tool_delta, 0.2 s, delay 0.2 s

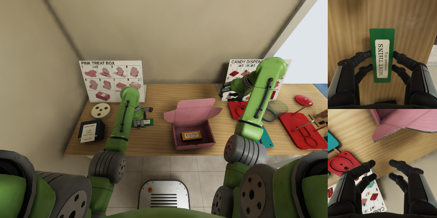R 343 509 448, -13 93 34, -90 -25 36, 30, tips 19 -23 147, 18 23 146, -18 23 147, -18 -23 147. L -140 688 376, 8 100 -4, 4 -4 -100, 42, tips 19 28 146, 18 -30 146, -18 -29 146, -18 30 146. Base. Head 0 55. Camera 1606, 0 82 57, 100 0 0

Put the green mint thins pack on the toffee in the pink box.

R500500500500500500501t500500500i500500500m500500499r500500500 L577566490498501500485t500488497i500516495m500515496r500484496 B500500500
